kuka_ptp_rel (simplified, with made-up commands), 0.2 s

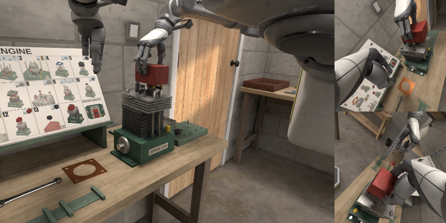R joints 86 51 -67 104 110 -59 -22, 614 -26 331, 0 0 -100, 0 100 0, 58, tips 13 14 134, 26 88 135, 7 88 135, -11 46 60. L joints 85 79 -76 129 76 -53 42, 593 197 351, 0 0 -100, -81 58 0, 9, tips 16 -33 134, 17 -68 135, 7 -47 81, -11 -43 72. Torso joints 694. Base. Camera 42 512 422, 64 -71 -29, -73 -68 6

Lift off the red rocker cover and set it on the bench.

R: PTP_REL {A1 1.28, A2 0.18, A3 1.23, A4 -0.65, A5 1.33, A6 -1.68, A7 0.26}
R: GRIP(43.6)
R: SET_ring({ring_x -1.0, ring_y 0.8, ring_z -0.7})
L: GRIP(8.9)
